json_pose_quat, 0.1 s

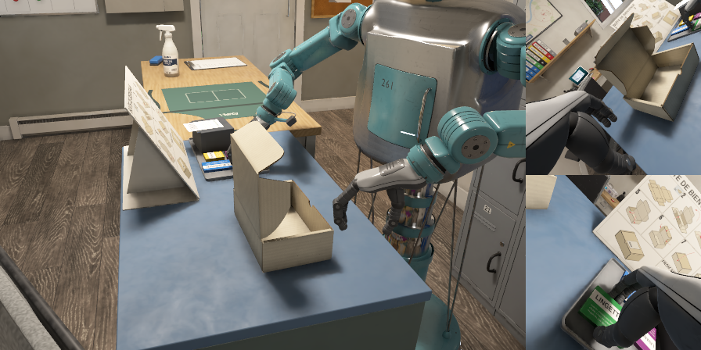R 420 -282 868, 0 0 -100, 96 -28 0, 50, tips 15 14 124, 21 79 125, 4 79 125. L 530 288 1003, 10 -9 -99, -75 65 -14, 61, tips 15 -9 124, 21 -85 125, 4 -85 125. Base. Camera 1042 739 1430, -49 -75 -45, -83 55 0
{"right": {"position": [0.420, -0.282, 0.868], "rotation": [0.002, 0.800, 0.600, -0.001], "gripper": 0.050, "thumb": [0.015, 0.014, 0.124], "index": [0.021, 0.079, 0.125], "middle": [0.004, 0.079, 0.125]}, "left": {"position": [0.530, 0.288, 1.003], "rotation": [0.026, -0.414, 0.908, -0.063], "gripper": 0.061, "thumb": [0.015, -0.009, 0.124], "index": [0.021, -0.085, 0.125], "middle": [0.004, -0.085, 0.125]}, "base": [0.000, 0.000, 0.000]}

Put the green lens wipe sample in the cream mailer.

{"right": {"position": [0.420, -0.282, 0.871], "rotation": [0.001, 0.801, 0.599, -0.001], "gripper": 0.035, "thumb": [0.016, 0.033, 0.121], "index": [0.021, 0.066, 0.123], "middle": [0.004, 0.072, 0.124]}, "left": {"position": [0.530, 0.287, 1.003], "gripper": 0.062, "thumb": [0.015, -0.008, 0.124]}}
